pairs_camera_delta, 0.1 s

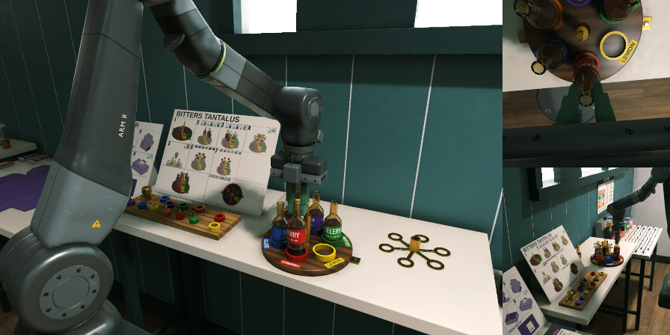R 102 90 761, 2 94 35, 87 15 -47, 17. Base. Camera 494, -2 -94 -35

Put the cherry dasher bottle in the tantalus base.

position x=+1 y=+2 z=+1 rotation rx=+0.0 ry=+0.0 rz=-0.1 grip=-17 | base forward=+0 left=+0 turn_left=+0.0
